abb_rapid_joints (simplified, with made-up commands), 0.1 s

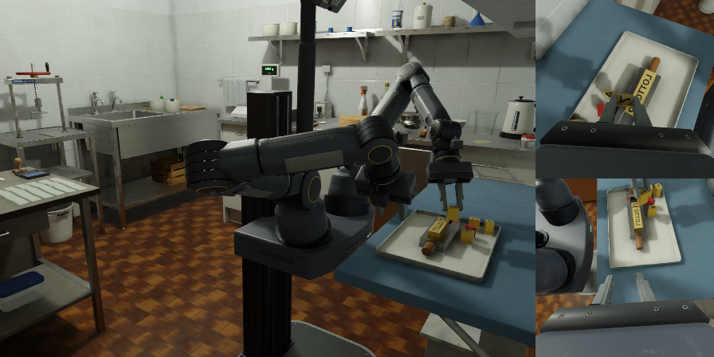R joints 90 50 112 114 149 -81 -58, 327 -233 149, 1 60 -80, 100 -2 0, 39. L joints 38 25 64 124 144 -28 -23, 404 50 94, 29 -51 -81, -92 -39 -8, 27. Torso joints 454. Base. Camera 569 -1057 456, -55 79 -27, 82 57 0
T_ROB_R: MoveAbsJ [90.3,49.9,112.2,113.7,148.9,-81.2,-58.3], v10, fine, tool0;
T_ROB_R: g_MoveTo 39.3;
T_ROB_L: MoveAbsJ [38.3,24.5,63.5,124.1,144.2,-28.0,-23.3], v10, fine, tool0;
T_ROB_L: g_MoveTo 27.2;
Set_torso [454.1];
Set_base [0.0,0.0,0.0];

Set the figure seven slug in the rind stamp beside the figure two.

T_ROB_R: MoveAbsJ [90.4,49.9,112.2,113.7,149.0,-81.2,-58.3], v10, fine, tool0;
T_ROB_L: MoveAbsJ [49.2,31.2,74.1,122.4,144.7,-35.9,-36.1], v500, fine, tool0;
T_ROB_L: g_MoveTo 0.0;
Set_base [-0.1,-0.1,0.0];
